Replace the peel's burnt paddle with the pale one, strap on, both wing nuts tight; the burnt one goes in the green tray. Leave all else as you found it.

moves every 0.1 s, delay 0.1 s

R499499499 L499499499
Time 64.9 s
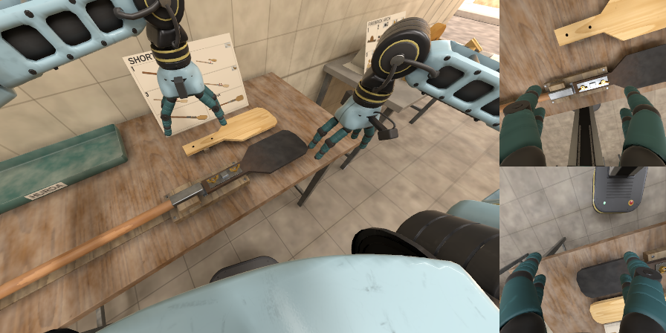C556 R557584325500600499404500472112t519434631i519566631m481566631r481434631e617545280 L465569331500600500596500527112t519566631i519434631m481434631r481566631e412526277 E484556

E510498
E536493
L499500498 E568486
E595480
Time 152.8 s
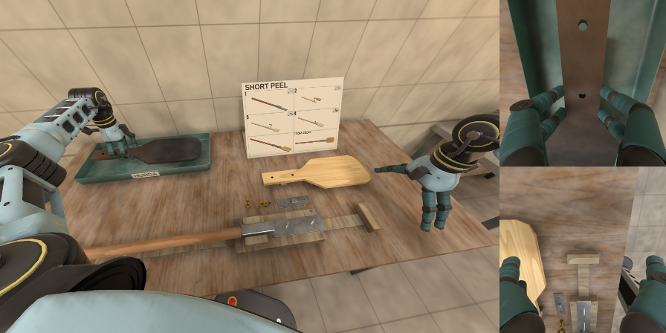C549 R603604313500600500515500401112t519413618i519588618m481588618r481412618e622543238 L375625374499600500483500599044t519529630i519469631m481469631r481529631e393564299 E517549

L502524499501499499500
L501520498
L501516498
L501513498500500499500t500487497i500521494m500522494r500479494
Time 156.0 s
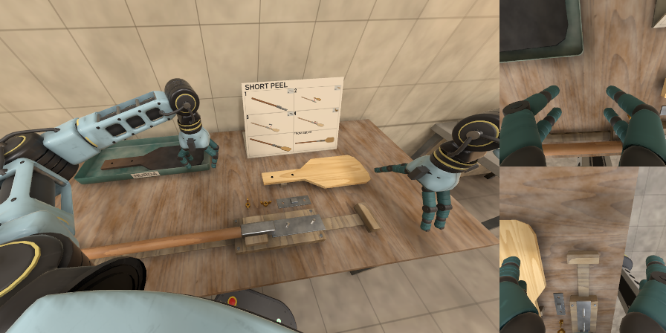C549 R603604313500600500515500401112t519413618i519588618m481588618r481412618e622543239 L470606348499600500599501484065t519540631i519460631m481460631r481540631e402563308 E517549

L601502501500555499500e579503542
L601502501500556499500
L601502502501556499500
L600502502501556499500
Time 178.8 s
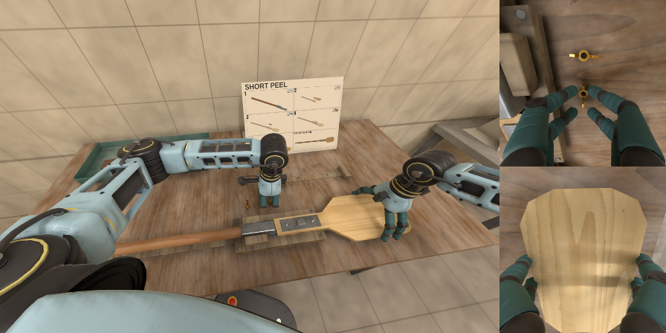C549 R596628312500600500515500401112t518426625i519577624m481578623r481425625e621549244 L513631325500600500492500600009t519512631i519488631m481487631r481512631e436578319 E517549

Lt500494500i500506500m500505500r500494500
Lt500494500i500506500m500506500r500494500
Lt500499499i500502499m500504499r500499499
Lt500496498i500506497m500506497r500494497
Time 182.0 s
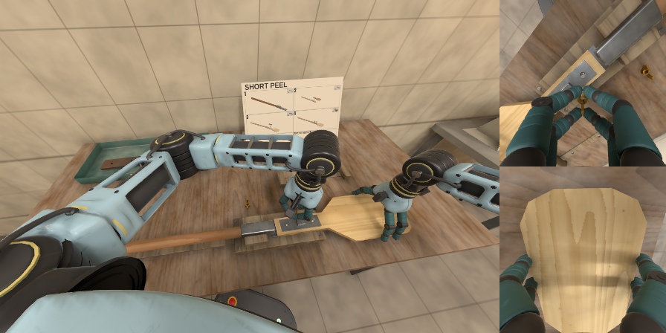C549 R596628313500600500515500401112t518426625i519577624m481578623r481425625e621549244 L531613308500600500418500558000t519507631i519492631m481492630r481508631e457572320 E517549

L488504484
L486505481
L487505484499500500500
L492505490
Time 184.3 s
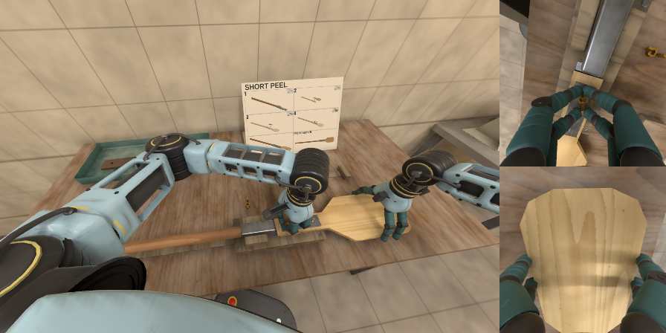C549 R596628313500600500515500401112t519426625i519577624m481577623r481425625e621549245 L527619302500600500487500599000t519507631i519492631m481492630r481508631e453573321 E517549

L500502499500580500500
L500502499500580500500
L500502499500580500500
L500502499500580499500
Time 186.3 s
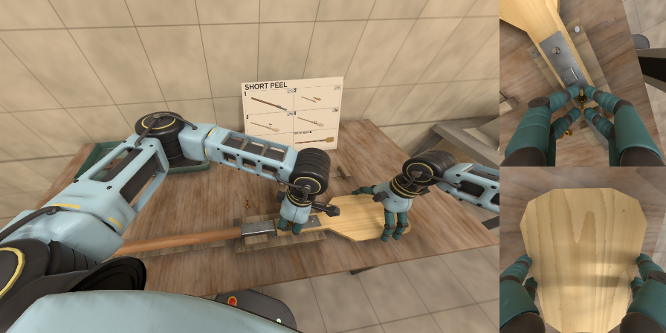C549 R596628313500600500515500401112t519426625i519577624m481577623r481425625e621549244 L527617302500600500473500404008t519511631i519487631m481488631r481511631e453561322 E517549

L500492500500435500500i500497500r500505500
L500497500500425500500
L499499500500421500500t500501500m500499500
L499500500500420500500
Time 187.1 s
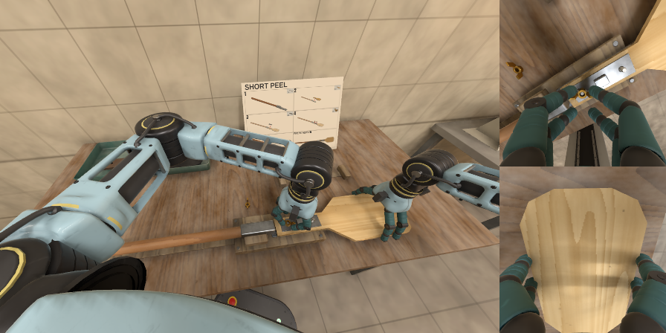C549 R596628313500600500515500401112t519426625i519577624m481577623r481425625e621549244 L527615302500600500598500481016t519516631i519484631m481484631r481516631e453562322 E517549

L499500500500419500500
L499499500500420500500
L499500499500420500500
L499500499500420500500
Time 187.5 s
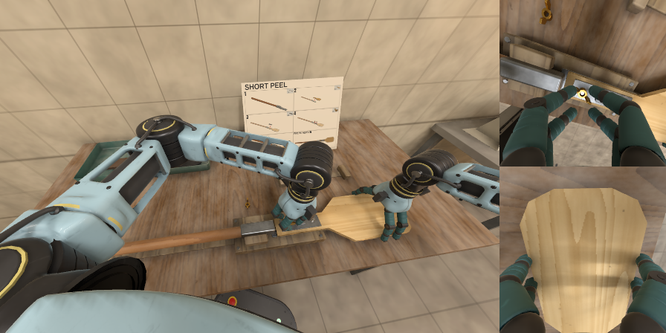C549 R596628313500600500515500401112t519426625i519577624m481577623r481425625e621549244 L527615302500600500576500565016t519516631i519484631m481484631r481516631e453564322 E517549

L499505499500434500500t500496500i500506500m500505500r500495500
L499513500500460500500
L499517499500483500500t500496500i500506500r500495500
L499513499t500496500i500506500m500505500r500495500
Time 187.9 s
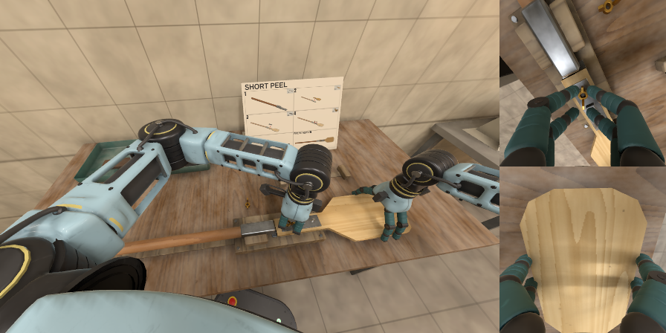C549 R596628313500600500515500401112t519426625i519577624m481577623r481425625e621549244 L527618302500600500530500595007t519512631i519489631m481488631r481512631e453566322 E517549

Lt500496500i500506500m500505500r500495500
Lt500496500i500505499m500505500r500495500
Lt500501500i500501499m500505500r500500499
Lt500498499i500506497m500503498r500495498
Lt500495497i500511495m500507496r500490495
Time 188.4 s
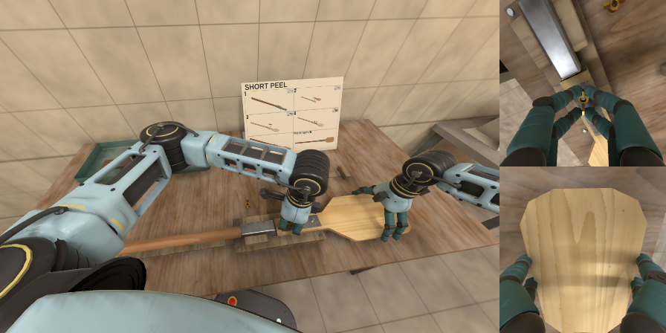C549 R596628313500600500515500401112t519426625i519577624m481577623r481425625e621549244 L527619302500600500529500596002t519510631i519492631m481493631r481510631e453567322 E517549

Lt500491496i500515493m500511494r500485493
L499500500500505500500t500489495i500518491m500515492r500482491
L499500500500525500500t500483491i500528483m500525484r500472483
L499500500500549500500t500477486i500535474m500533476r500465475
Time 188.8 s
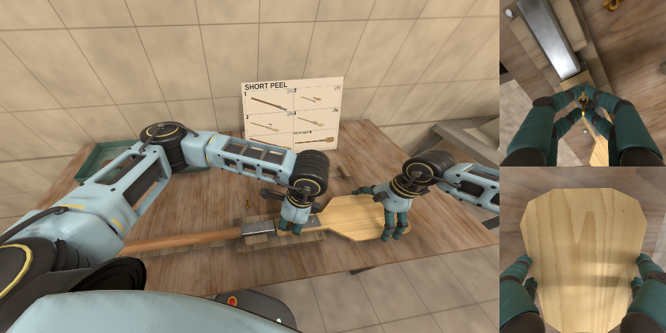C549 R596628313500600500515500401112t519426625i519577624m481577623r481425625e621549244 L527620302500600500536500593000t519508630i519494631m481494630r481508631e453567322 E517549

L499499500500567500500
L498499500500576500500m500533476
L498499500500579500500i500535473
L499499500500580500500
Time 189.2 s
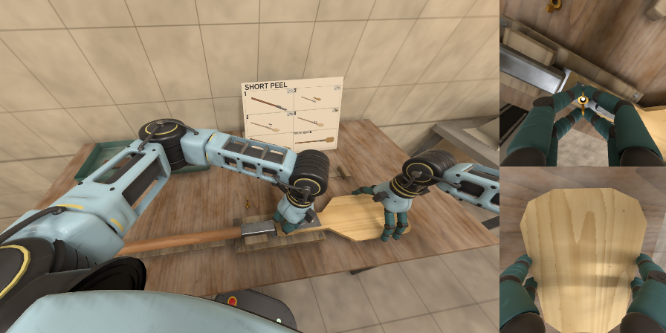C549 R596628313500600500515500401112t519426625i519577624m481577623r481425625e621549244 L527620302500600500591500541000t519507629i519494631m481494630r481507630e453565322 E517549

L499499500500580500500
L499499500500580499500
L499499500500581499500
L499499500500581499500
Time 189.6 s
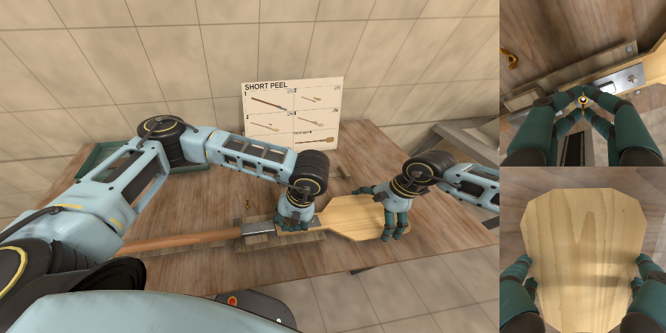C549 R596628313500600500515500401112t519426625i519577624m481577623r481425625e621549244 L526620302500600500589500455000t519507629i519494631m481494630r481507630e453563322 E517549

L499499500500581500500
L500499500500580500500
L500499500500580500500
L500499500500577499500t500483491i500528482m500526483r500473483
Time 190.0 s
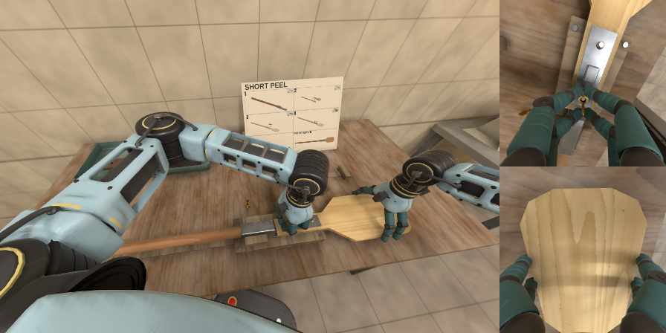C549 R596628313500600500515500401112t519426625i519577624m481578623r481425625e621549244 L526620302500600500509500400000t519507629i519494631m481494630r481507630e453561322 E517549

L500499500500562500500t500494497i500510495m500510495r500490495
L500498500500541500500t500501500i500499500m500499500r500501500
L500490499500515500500t500503500i500497500m500497500r500503500
L499483499499491500500t500505500i500496500m500495500r500504500
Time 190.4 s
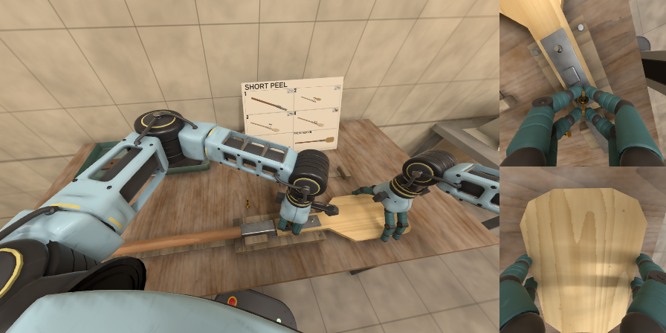C549 R596628313500600500515500401112t519426625i519577624m481577623r481425625e621549244 L527619302500600500467500406002t519509630i519491631m481492630r481510631e453560322 E517549

L499483499500465500500t500507500i500492499m500492500r500506499
L499490499500443500500t500505501r500505500
Rt500531508r500529508 L499495499500429500500i500495500
L499498499500423500500
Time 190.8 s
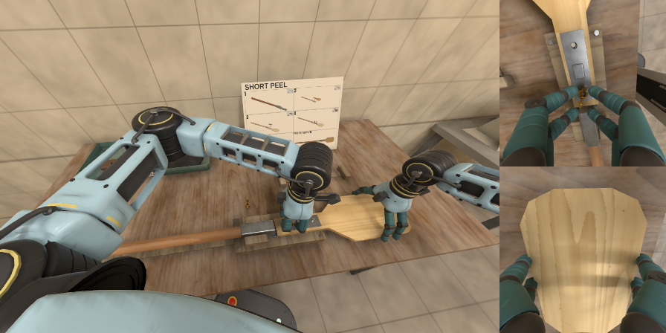C549 R596628313500600500515500401112t519426625i519577624m481577623r481425625e621549244 L527615302500600500517500401016t519516630i519484631m481485630r481515631e453559322 E517549

L499500499500420500500
L499500499500420500500
L499500499500419500500
L499500499500419500500
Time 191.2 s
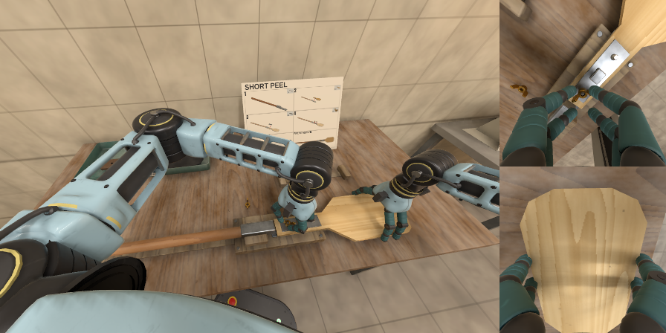C549 R596628313500600500515500401112t519426625i519577624m481577623r481425625e621549244 L527615302500600500587500451016t519516631i519484631m481484630r481516631e453560322 E517549

L499500500500419500500
L499500500500420500500
L499499500500420500500
L499499499500420500500
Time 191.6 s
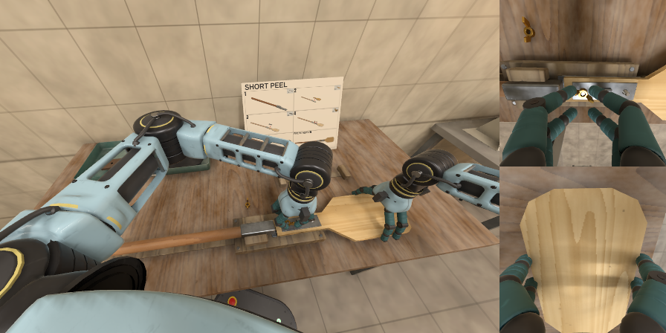C549 R596628313500600500515500401112t519426625i519577624m481578623r481425625e621549244 L527615302500600500593500537016t519516631i519484631m481484630r481516631e453561322 E517549

L499500499500419500500
L499502499500424501500t499496500i500505500m500503500r500496500
L499509500500447501500
L500516500500473500500t500496500i500505500m500503500r500496500
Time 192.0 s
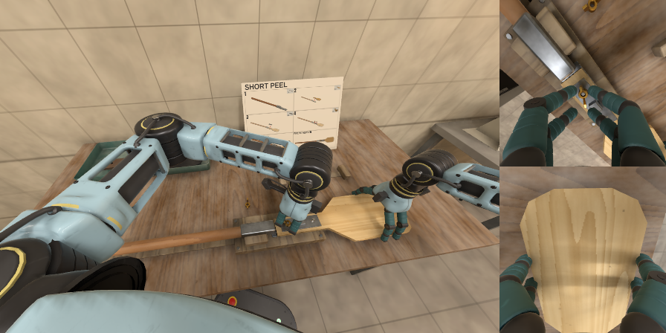C549 R596628313500600500515500401112t519426625i519577624m481577623r481425625e621549244 L527616302500600500532500595009t518512631i519487631m481486630r481513631e453563322 E517549

L500515499t500496500i500505500m500503500r500496500
L499510499500503500500t500496500i500505500m500503500r500496500
L499504499500525500500t500496500i500505500m500503500r500496500
L499501500500549500500t500500501i500505500m500503501r500496500
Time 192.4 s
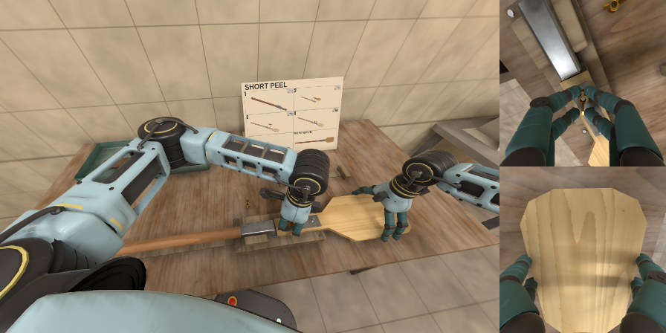C549 R596628313500600500515500401112t519426625i519577624m481577623r481425625e621549244 L527619302500600500536500593002t518509631i519491631m481489630r481510631e453564322 E517549

L499500500500567500500t500502500i500500499m500503501r500501500
L499500499500576500500i500500499m500504500r500501500
L499500499500579499500m500505500
L499500500500580499500t500494498i500510496m500507497r500490496
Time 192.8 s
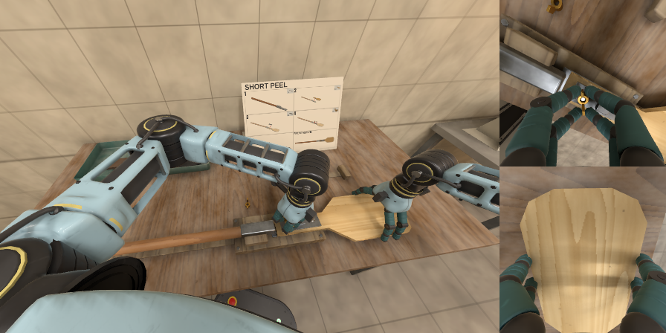C549 R596628313500600500515500401112t519426625i519577624m481578623r481425625e621549244 L527620302500600500591500542005t518511631i519490631m481493631r481511632e453563322 E517549

L499500500500581499500t500484493i500525487m500520488r500475487
L500500500500581500500t500477487i500536476m500531477r500464476
L500499500500581500500t500478486i500536474m500533474r500464474
L500499500500580500500
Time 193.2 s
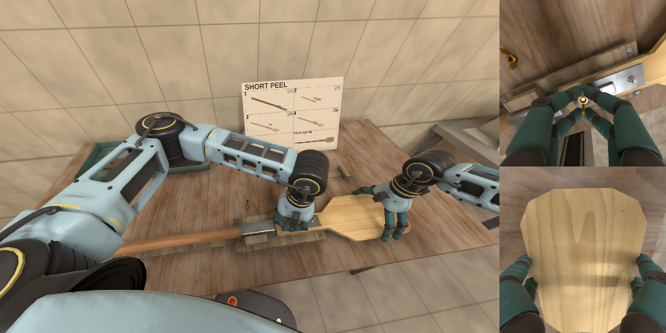C549 R596628313500600500515500401112t519426625i519577624m481578623r481425625e621549244 L527620302500600500589500455000t519506629i519493631m481495630r481508631e453561322 E517549

L500499499500580499500t500479487
L500499499500580499500
L500499499500581499500
L500499499500578500500t500484491i500529482m500526483r500472483
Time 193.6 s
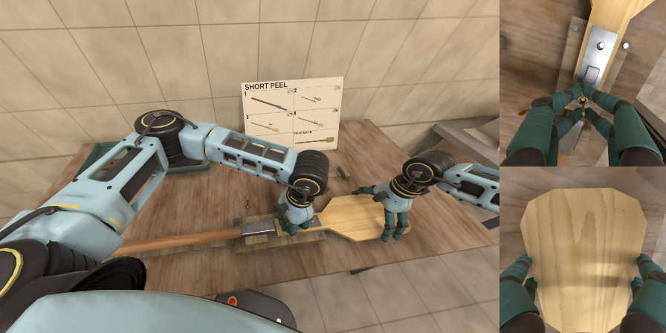C549 R596628312500600500515500401112t519426625i519577624m481578623r481425625e621549244 L527620302500600500521500402000t519506629i519493631m481495630r481508631e453560322 E517549

L500499499500562500500t500494497i500511495m500510495r500490495
L500498499500540500500t500501500i500499500m500499500r500501500
L499490499500514500500t500503500i500497500m500497500r500503500
Rr500528508 L499483499500491500500t500505500i500495500m500495500r500504500
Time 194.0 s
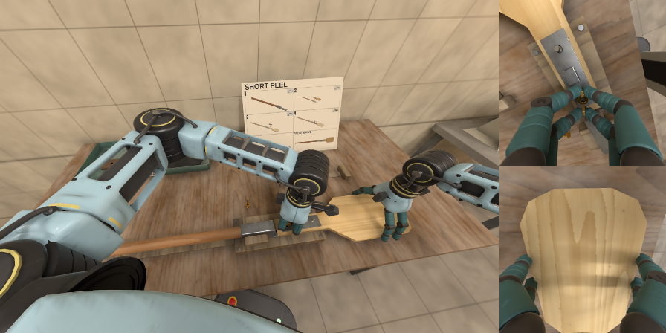C549 R596628312500600500515500401112t519426625i519577624m481578623r481425625e621549244 L527619302500600500468500405003t519508630i519490631m481492631r481511631e453559322 E517549

L499483499500465500500t500508501i500494500m500491500r500506500
L499489499500443500500t500506501i500495500r500505500
L499496500500429500500m500495500r500503500
L499499500500423500500t500501501
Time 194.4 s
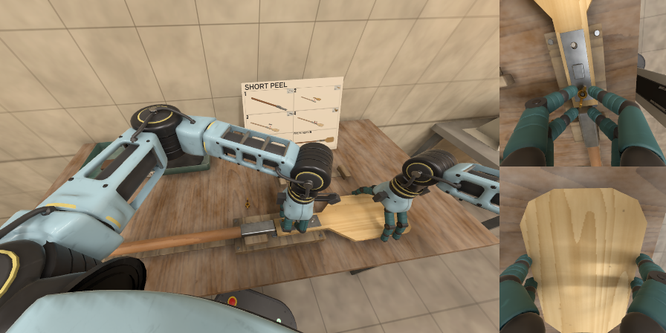C549 R596628313500600500515500401112t519426625i519577624m481577623r481425625e621549244 L527615302500600500518500402015t519515630i519484631m481484631r481516631e453558322 E517549

L499499499500421500500e500500500
L499499499500420500500
L499499499500419500500
L499500500500419500500
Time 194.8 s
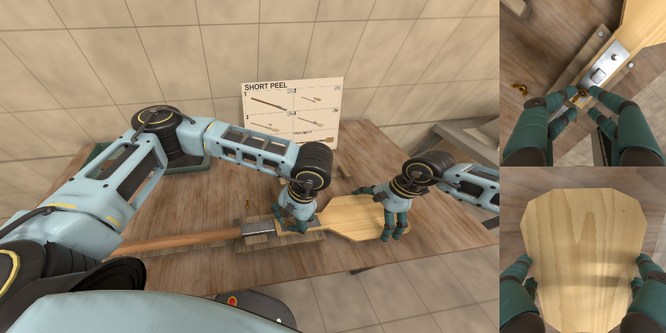C549 R596628313500600500515500401112t519426625i519577624m481577623r481425625e621549244 L527615302500600500588500452016t519516631i519484631m481484631r481516631e453558322 E517549

L499500500500420500500
L500500500500420500500
L500500499500420500500
L499500499500419500500
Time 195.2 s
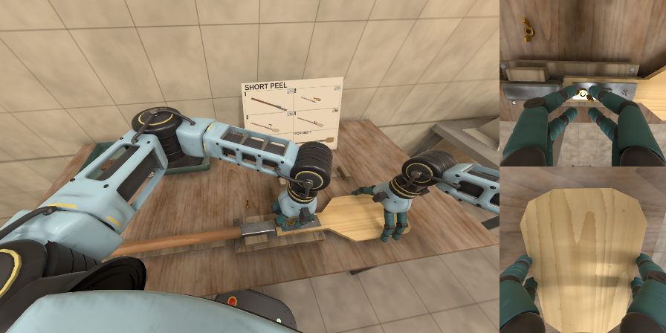C549 R596628313500600500515500401112t519426625i519577624m481577623r481425625e621549244 L527615302500600500593500538016t519516631i519484631m481484631r481516631e453559322 E517549

L499500499500419500500
L499501500500424500500t500495500i500506500m500504501r500495500e500501500
L499509500500447501500
L499516499500474501500t500495500m500504500r500495500
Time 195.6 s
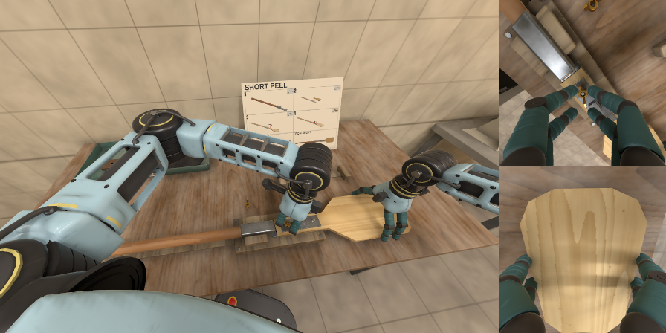C549 R596628313500600500515500401112t519426625i519577624m481577623r481425625e621549244 L527617302500600500532500595007t519511631i519488631m481487631r481512631e453560322 E517549

L499516499t500495500i500506500m500506500r500495500
Lt500495500i500506500m500506500r500495500
Lt500495500i500506500m500505500r500494500
Lt500499499i500502499r500498499
